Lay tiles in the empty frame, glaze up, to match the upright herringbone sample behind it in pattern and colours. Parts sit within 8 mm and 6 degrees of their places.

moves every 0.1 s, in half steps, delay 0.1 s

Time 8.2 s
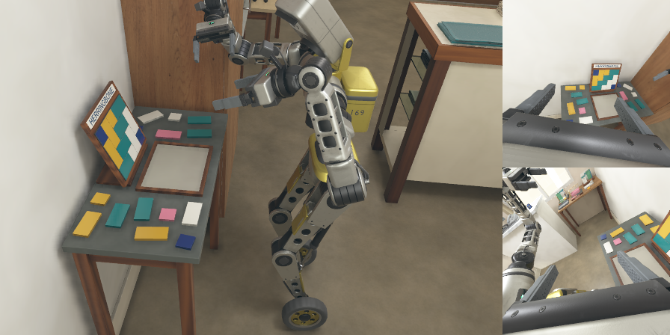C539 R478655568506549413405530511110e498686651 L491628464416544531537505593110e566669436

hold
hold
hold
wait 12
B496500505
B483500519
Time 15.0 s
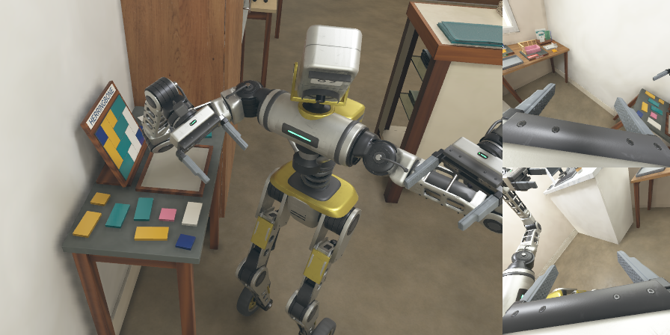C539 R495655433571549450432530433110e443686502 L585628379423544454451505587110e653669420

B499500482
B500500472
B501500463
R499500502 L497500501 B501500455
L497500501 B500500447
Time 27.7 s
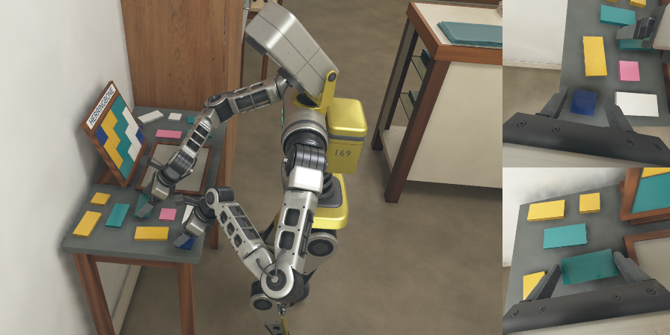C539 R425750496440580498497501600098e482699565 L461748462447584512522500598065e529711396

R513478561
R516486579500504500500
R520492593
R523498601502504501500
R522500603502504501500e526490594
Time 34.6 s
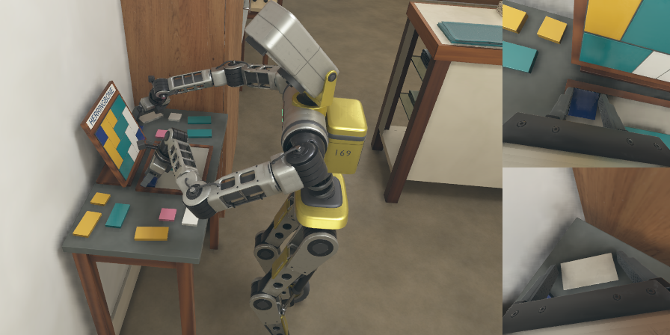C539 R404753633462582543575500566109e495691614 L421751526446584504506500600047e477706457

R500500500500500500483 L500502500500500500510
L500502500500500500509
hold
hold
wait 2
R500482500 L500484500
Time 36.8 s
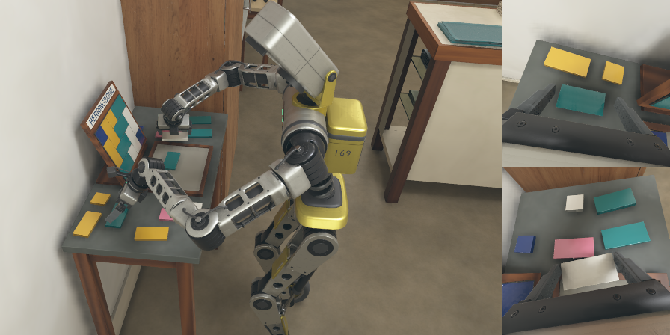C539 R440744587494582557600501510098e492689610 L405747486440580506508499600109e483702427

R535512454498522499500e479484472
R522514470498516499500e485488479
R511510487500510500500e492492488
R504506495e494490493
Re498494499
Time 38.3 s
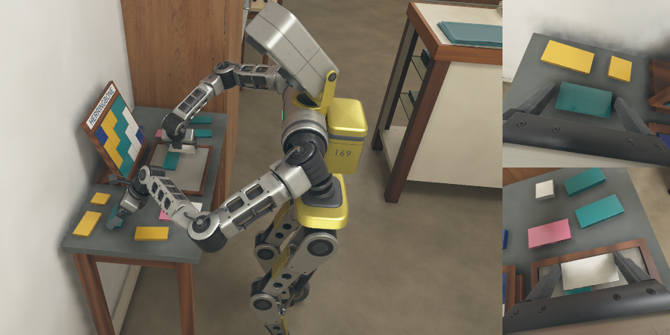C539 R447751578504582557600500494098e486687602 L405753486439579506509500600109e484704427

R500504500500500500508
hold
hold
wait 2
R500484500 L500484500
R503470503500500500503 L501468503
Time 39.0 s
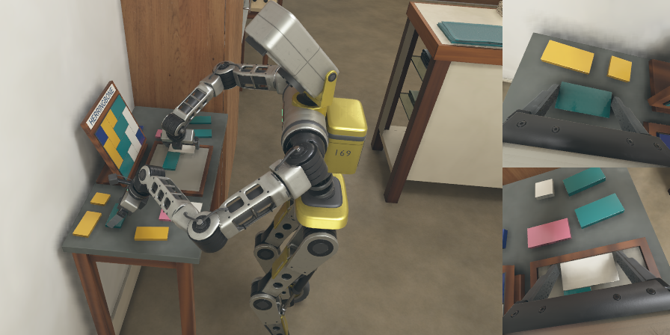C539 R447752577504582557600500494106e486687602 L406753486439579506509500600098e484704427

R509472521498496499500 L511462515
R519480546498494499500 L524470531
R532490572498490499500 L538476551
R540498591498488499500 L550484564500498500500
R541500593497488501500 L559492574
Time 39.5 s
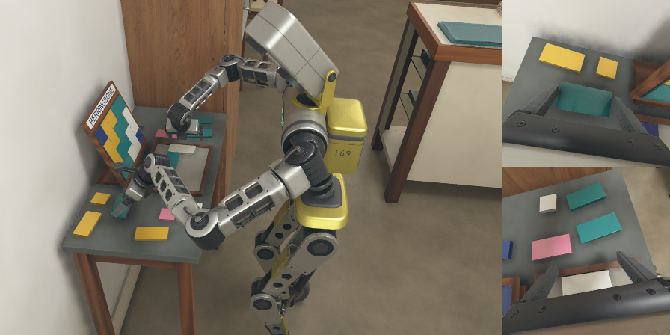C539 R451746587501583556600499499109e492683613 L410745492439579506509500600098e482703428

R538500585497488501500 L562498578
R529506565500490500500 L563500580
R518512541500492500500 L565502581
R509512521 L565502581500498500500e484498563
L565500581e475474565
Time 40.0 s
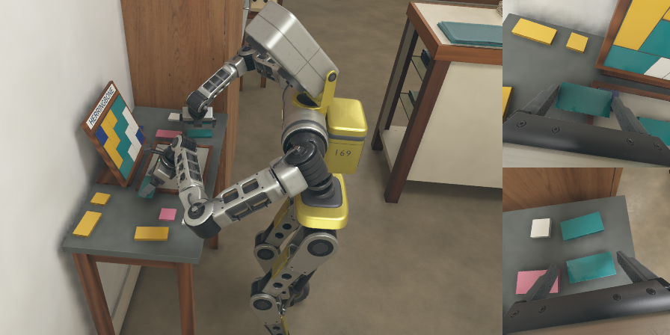C539 R460747607495584555600500509109e508681629 L427744514439579505508500600098e480707442

R500502500 L563498580e473460569
L561500580e477456575
L556504571e487466572
L548508559500498500500e495478562
L535510543e498482549
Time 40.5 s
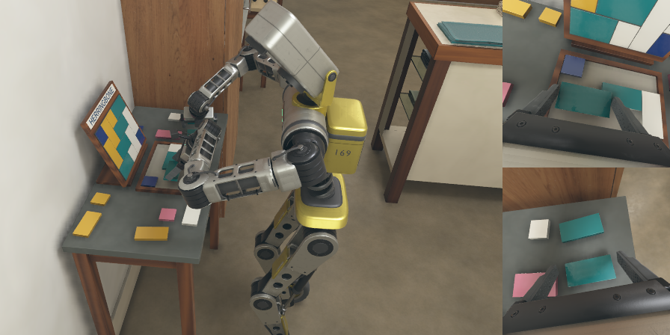C539 R460748608495584555600500509109e509681629 L444744536439579504507500600098e474698461

R500500500 L521512528e501492530
L512510513
L503506503
hold
L500500500
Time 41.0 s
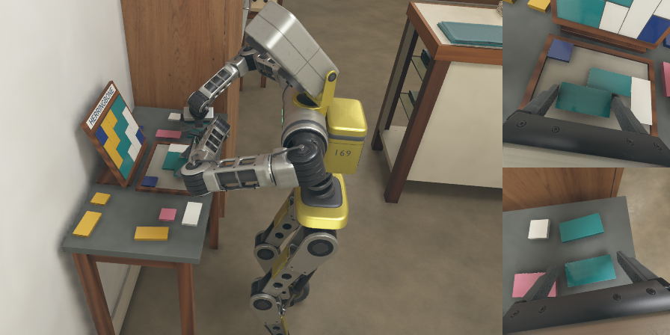C539 R460748608495584555600500509109e509681629 L450747543439579504506500600098e474697469

hold
hold
R502510501 L502508501
R501520503 L502518501
R499522502 L500518500
R500518500 L498514499
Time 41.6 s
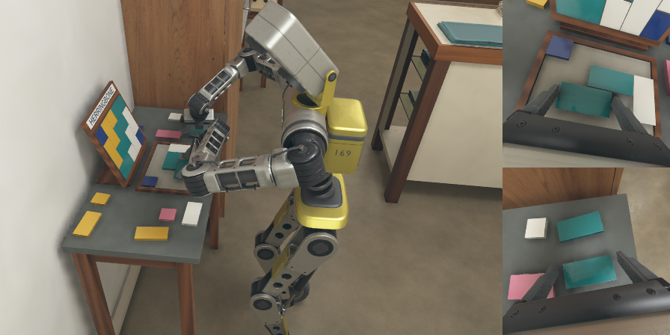C539 R460751608495584555600500509109e509682629 L450750543439579504506500600098e475698469

R501512498 L496508499
R500508500
hold
hold
R500500500501500498483 L500502500501500498510
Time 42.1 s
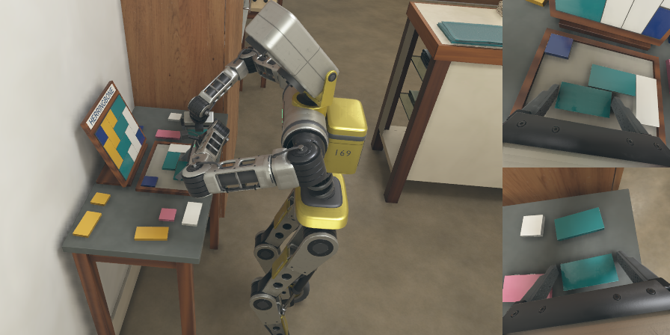C539 R460753608495584555600500509109e509683629 L450751543439579504506500600098e475698469

L500502500501500498508
hold
hold
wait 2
R500482500e499486502 L500486500
R499468497500498500500 L499472497500500500460
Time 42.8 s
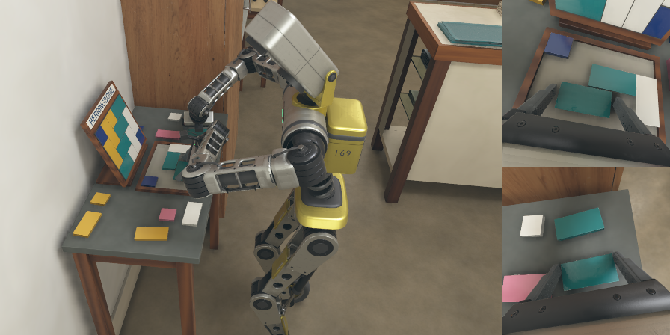C539 R460753608495583555600499509098e508683628 L450751543440580504506499600106e475699469

R492464493500490500500 L495470481
R485468488500480500500 L490480460500498500500
R476476478500472500500 L484490436
R470486471500468500500 L480498417499496497500
R465492467500464500500 L477500403499496497500
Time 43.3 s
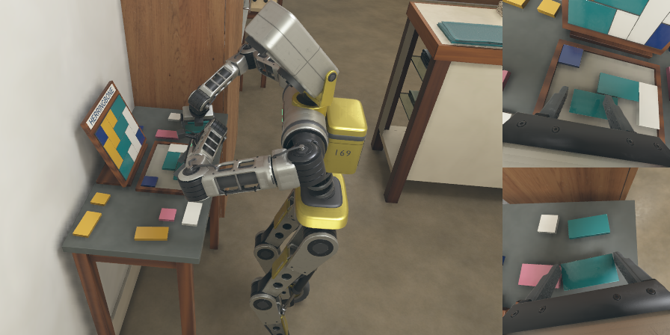C539 R457745605488584554597499523098e508679629 L448745534440580504506499600066e473696461

R464498467499464502500 L476500396501496498500
R462500464499464502500 L475500392501494498500e514482398
R463500462500464500500 L475502392
R463500462500464500500 L477502394499496497500
R464500465500464500500 L477502394499496497500
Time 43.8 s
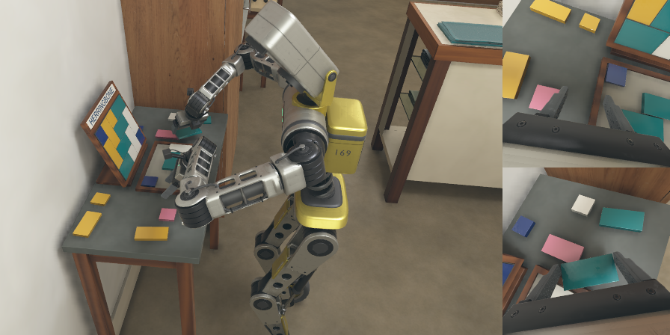C539 R447744595470583546584499554098e504678626 L441745506441581502502499600066e476692433

R464498465500462500500e488490491 L475500394499496497500
R465498463500462500500 L474500396501494498500
R464498460499464502500 L479500406501494498500
R465500463499464502500 L484502421499496497500e537480448
R465500463500464500500 L487506444499498497500e526484467
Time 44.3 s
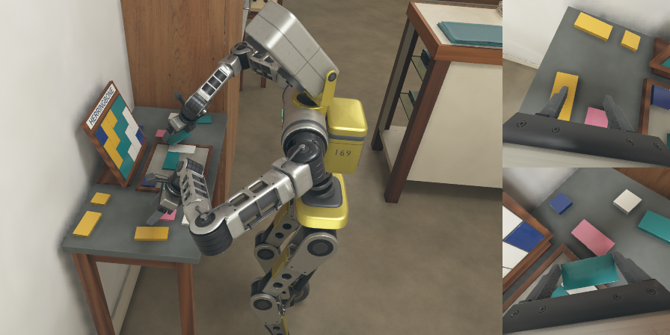C539 R438744585456583533560499580098e501677623 L435746477443582499497499600066e488688410

R466500461500464500500 L491510462
R466500461500464500500 L495512479500498500500
R467500464500464500500 L498508493500498500500
R471502465498464499500
R476506469498466499500
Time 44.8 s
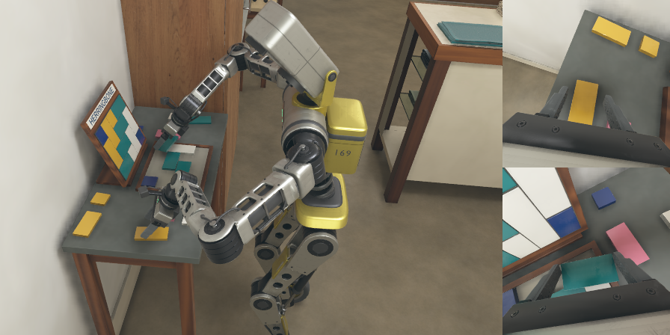C539 R428744575447583517529499596098e498677621 L433748468444583498496499600066e493686405

R483510478499472502500
R490514487499480502500
R496510494500490500500
R499506497
hold
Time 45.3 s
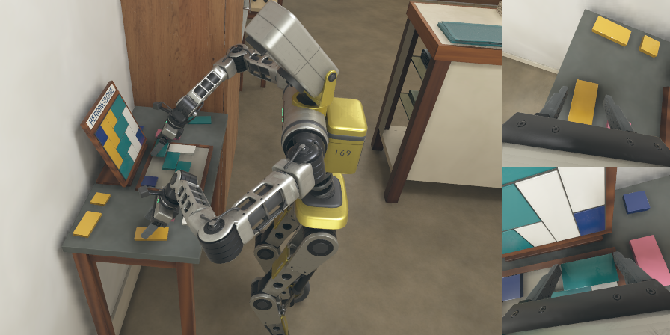C539 R424747569445583504506500600098e498678620 L433748468444583498495499600066e493686405

R500500500500500500500
hold
hold
R502508501e500500500 L500510500
R502518501e497502497 L500520500
R500520500 L500524500
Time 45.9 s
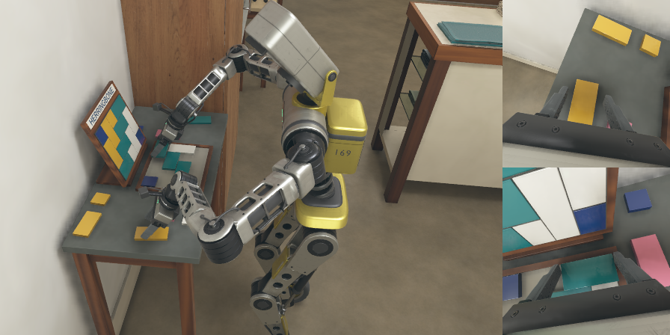C539 R424749569445583504506500600098e497678620 L433749468444583498495499600066e493686405

R500514500 L500520500
R503508499 L500514500
hold
hold
R500502500498500499510 L500500500498500499476
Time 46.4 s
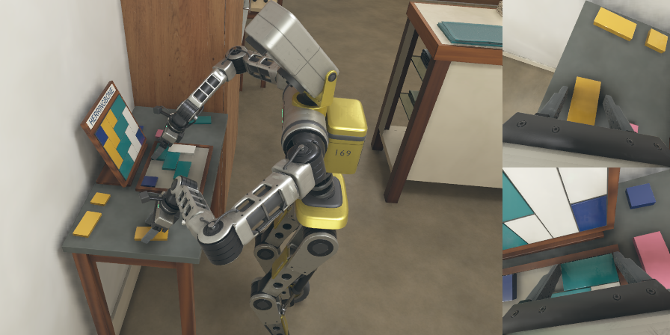C539 R424751569445583504506500600098e497679619 L433753468444583498495499600066e493688406

R500502500498500499508
R499502502500500500500
R500500500
hold
hold
hold
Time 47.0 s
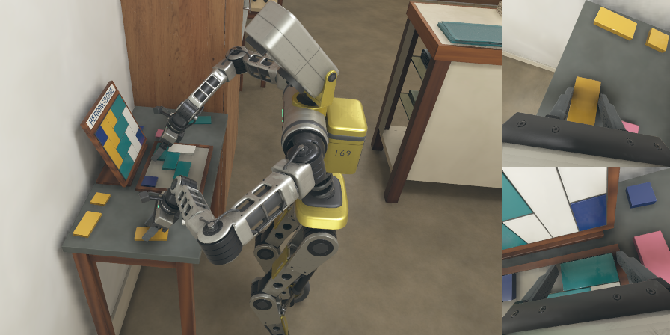C539 R424751569445583503506500600106e497680619 L433753468444583497495500600048e492688406

hold
hold
R500486500 L500484500
R500472504 L499468502
R504472519 L502464518
R506480539 L505470536500502500500
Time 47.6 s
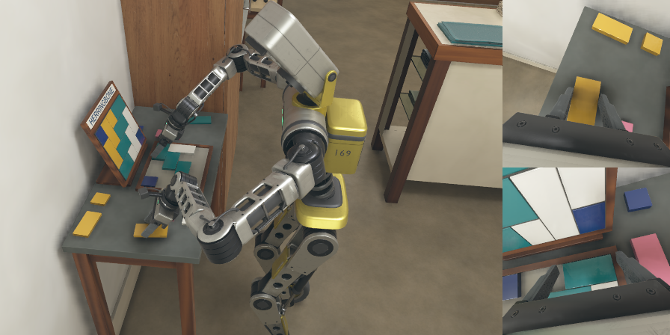C539 R424748570445583503506500600106e498678620 L433749469444583497495500600048e492687406

R508490563501502503500 L507476559500504500500e467494535
R505496581500504504500 L510484575500504500500
R496500593e543490534 L514494587500504500500
R481500598499502502500e537488527 L513498593500506500500
R458500591501504503500 L512498597
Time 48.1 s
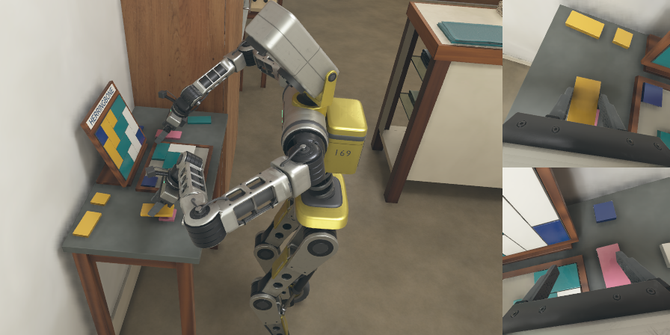C539 R424746590443582504508500600106e508676629 L436744488444583499499500600048e483687417

R437500579501504503460 L512498597502504501500
R419500554501502503500 L513500595502506501500
R409500536500502504500 L513502593500506500500e476508585
R412498517500502504500 L512504584500506500500e482506579
R422500506501504503500 L511508571e490508565
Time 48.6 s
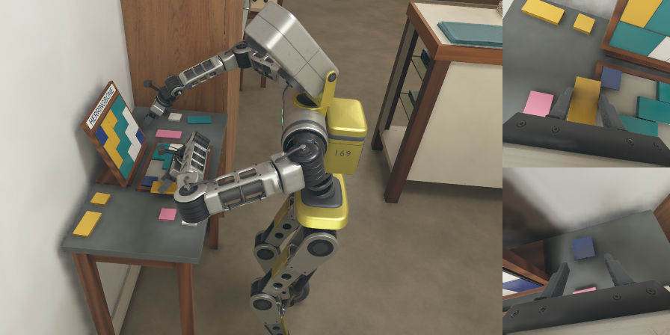C539 R404746607441580506510500599066e503677625 L439744514444583502504500600048e474691439

R443506497 L508512550500504500500e495508547
R464512494499502502500 L504512534
R482512497 L502510518
R493506497
hold
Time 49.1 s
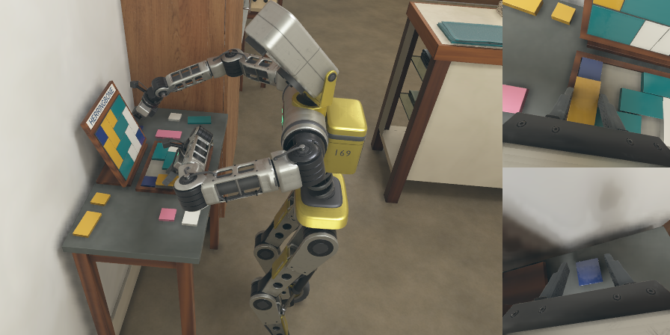C539 R393748607440580507512501599066e493680615 L440747524444583503506500600048e472693451

R501502498
hold
L500500500
L500502500
R500510500502500501500 L501508498
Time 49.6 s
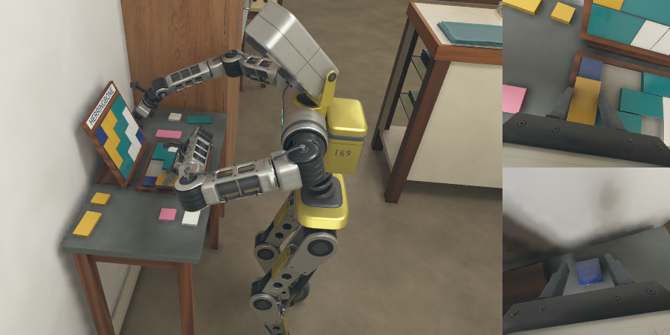C539 R393748606440580507512501599066e493681614 L440747524444583503506500600048e473693451

R500518500 L501516498502502501500
R500522500 L500518500
R498518499 L497514501
R500512500
R500506500 L500502500
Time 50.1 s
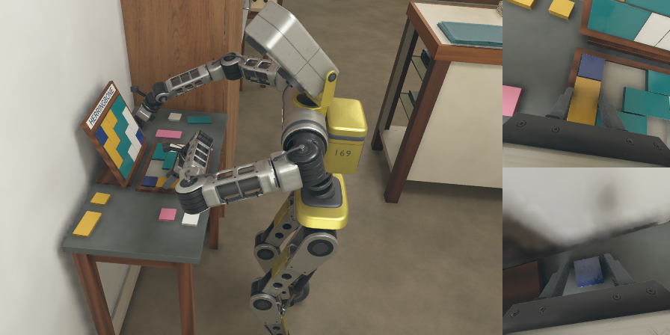C539 R393753606440579508512500599066e492683613 L440751524444582504507499600048e473695450

hold
hold
R500500500500500500476 L500502500500498500510
L500502500500498500508
L500500500500500500500
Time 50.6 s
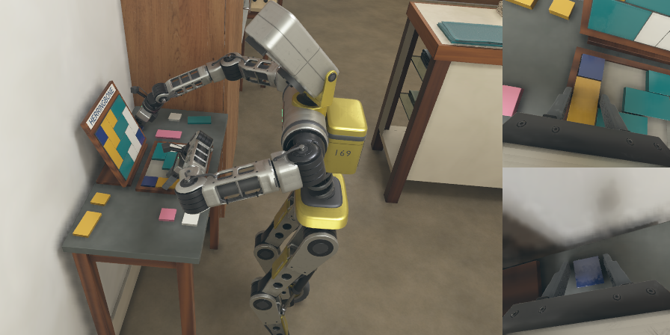C539 R393753606440579508512500599048e492683613 L440751524444582504506499600058e473695451

hold
hold
hold
R500484500 L500486500
R503468499 L499472497
R518462492500498500500 L488472487
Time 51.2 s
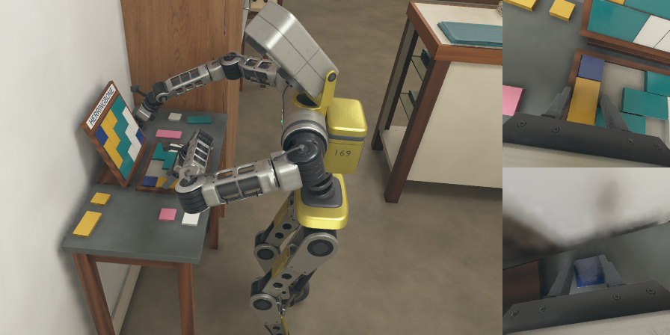C539 R393751606440579508512500599047e493683613 L440749524443582504506499600056e473695451

R537470482 L477482472499502502500
R558478471 L459490456501504503500
R577486461500498500500 L446496447500506504500
R590494456e547480544 L431498445500504504500
R597498454501498498500 L421500448500504504500
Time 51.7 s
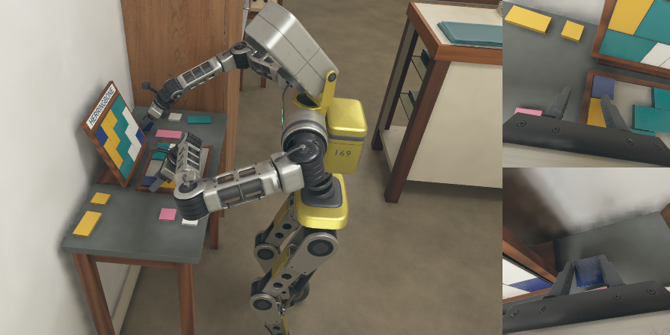C539 R408744599439579507511499599047e501677623 L430745514442581506510500600056e473691441

R600502451501496498500 L414500456500504504500
R600502451 L409500465500506504510e499486491
R600502451498498499500 L404498476500506504500
R600502451 L406498483500504504500
R598502452501498498500e527506515 L415500493502504505500
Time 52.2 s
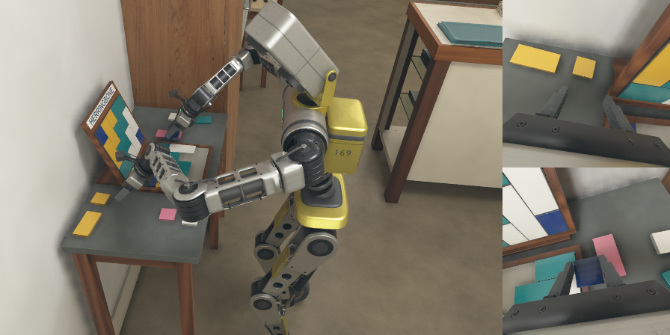C539 R435744586439579506509500600047e513676633 L405745504439579509514500599066e474688437

R597504454501496498500e520502510 L427500500502504505500
R588506457 L447506503500504504500
R575510462 L466510504
R556514472500498500500 L484512502
R535516481 L495508502
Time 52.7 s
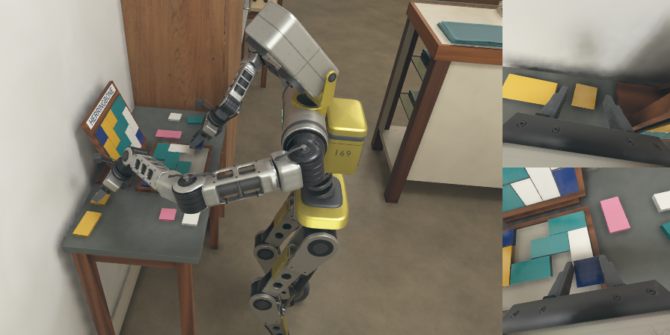C539 R459745575439579504507499600047e518678635 L389747503437577511517500599066e472689445

R518512492
R505506498
hold
hold
hold
R500510500498500499500 L502510501
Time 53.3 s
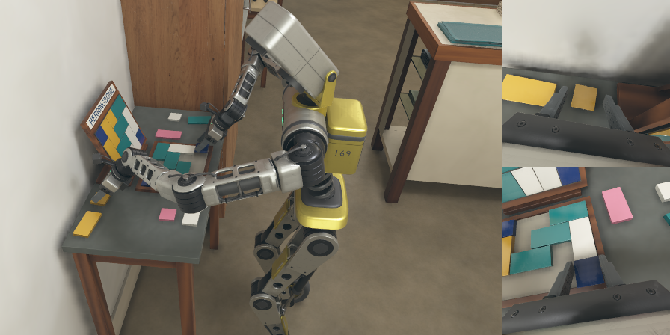C539 R462747573439579504506499600047e519680635 L389747503437577511517500599066e472690446

R500518500499500497500 L502520501500502500500
R500520500 L502522501
R498514499 L500518500
R498508499 L500514500
L500508500
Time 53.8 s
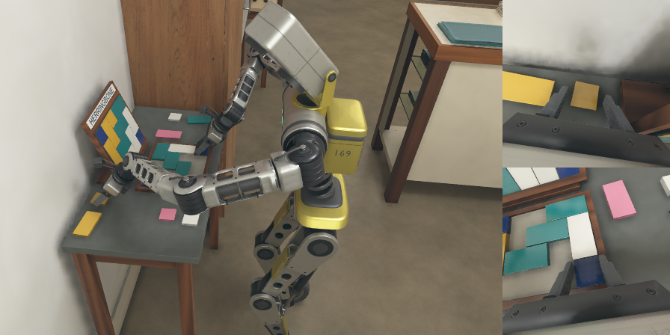C539 R462751573440580504506500600047e518682635 L389752503437577512518500598066e473692447

hold
hold
R500504500500500500510 L500500500500500500476
R500504500500500500509
hold
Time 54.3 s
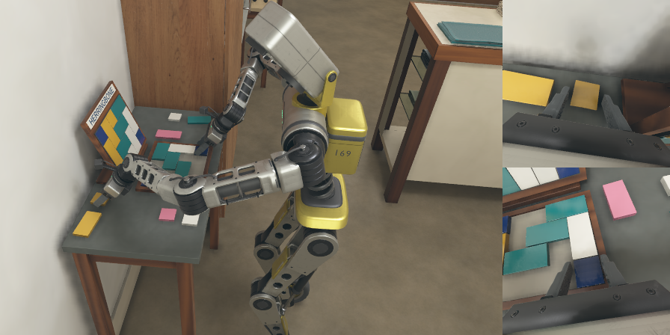C539 R462751573440580504506500600057e518682635 L389753503437577512518500598048e473692447

R500500500
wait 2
R500486500 L500484500
R499472504500500500510 L503468499
R492470516e515478510 L519462496500498500500
R483480532e523474513 L538468495
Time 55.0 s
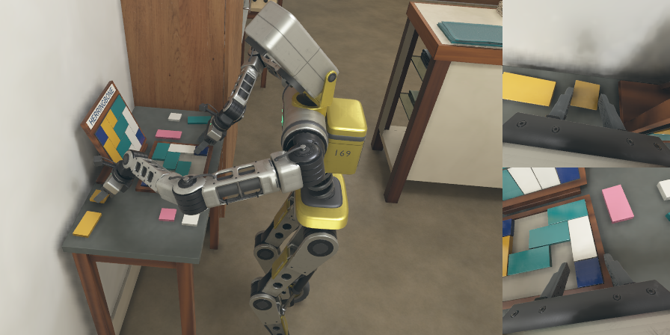C539 R462748574440580504506500600066e519681635 L390748503437577512518500598047e472691446

R473490552498502499500 L560478495500496500500
R466498566 L580488499
R460500577501502498500 L590494516500496500500e507496471
R455500583 L592500534498496499500
R453500587500502500500 L583502556498496499500
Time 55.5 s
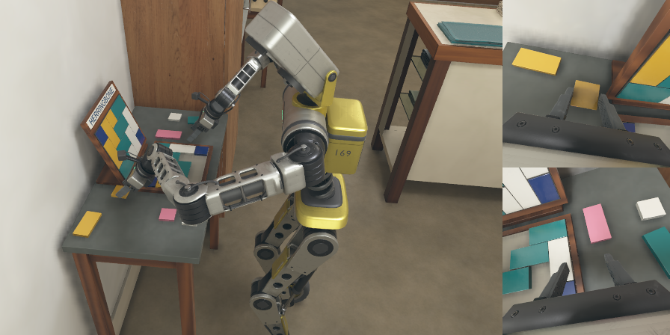C539 R453746590441581504507500600066e528676639 L410744505436576510514500599047e474688435

R456500586 L571502577500496500500
R456500586501502498500 L553500589500496500500
R454500585 L538500596500496500500
R454500585500502500500e492490499 L525500602500496500500
R457500584500502500500 L519502602500496500500
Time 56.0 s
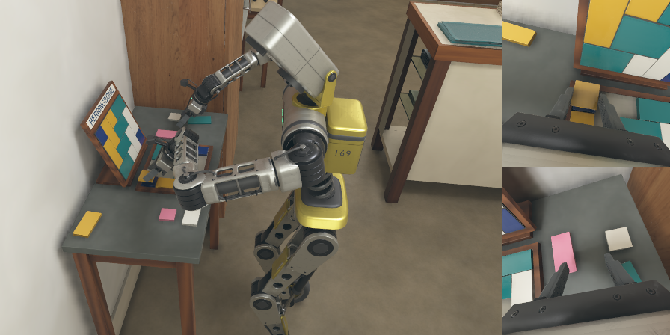C539 R440746614442581505509500600066e532674641 L425744527436576507510500599047e472692450

R462498575501502498500 L511504592500496500500
R467500562501502498500 L505508577
R474506546 L500510556502498501500
R484512530 L499512536
R494512515 L500510517
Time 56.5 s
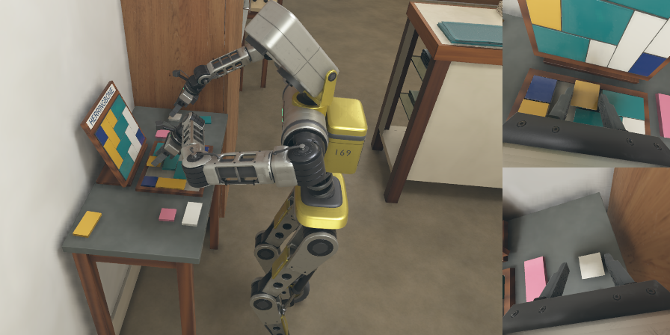C539 R430747631443582506510500599066e528673639 L427746548436577505507500600047e474694475

R499506504 L500506504500500500500
hold
hold
hold
R501510498500502500500 L500506500
R503520499 L502514501
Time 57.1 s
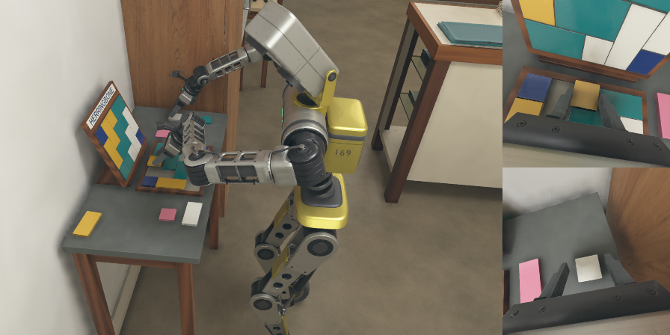C539 R430748633443582506510500599066e527674639 L427747550436577505507500600047e475694477

R502524501 L502516501
R500520500 L501510503
R501512498 L501506503
R500508500
hold
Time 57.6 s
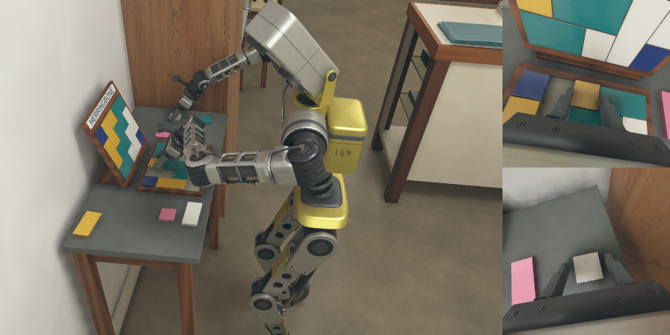C539 R430753632443582507511500599066e525675638 L427750550436577505507500600047e476696478

hold
R500498500500500500476 L500502500498498499510
L500500500498498499509
R500500500 L500502500501500498500
hold
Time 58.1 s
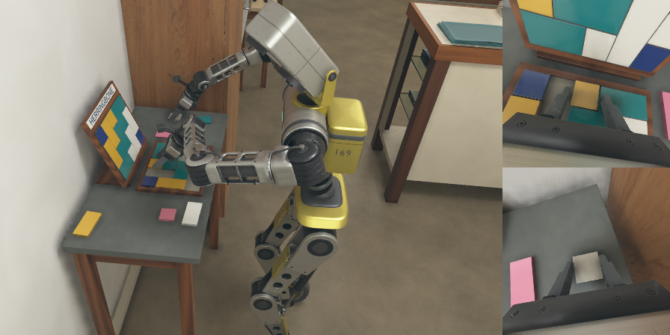C539 R430753632443582507511500599048e525675638 L427750550436577504506500600056e476696478

hold
hold
R500484500 L500486500
R501468498 L503474499500500500540
R506464483 L510474485500500500540
